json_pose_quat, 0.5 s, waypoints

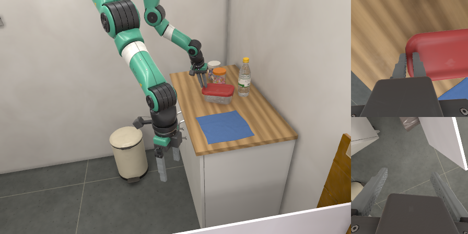R 360 -419 198, 0 0 -100, 0 -100 0, 80. L 208 304 85, 10 26 -96, 99 3 11, 11. Base. Camera 654 -913 771, -38 73 -56, 91 42 -8
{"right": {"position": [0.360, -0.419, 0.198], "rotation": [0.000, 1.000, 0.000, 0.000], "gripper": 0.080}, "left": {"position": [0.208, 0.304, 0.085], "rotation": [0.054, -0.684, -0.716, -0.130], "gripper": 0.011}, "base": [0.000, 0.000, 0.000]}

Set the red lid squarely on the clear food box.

{"left": {"position": [0.212, 0.309, 0.088], "rotation": [0.071, -0.687, -0.714, -0.112], "gripper": 0.000}}
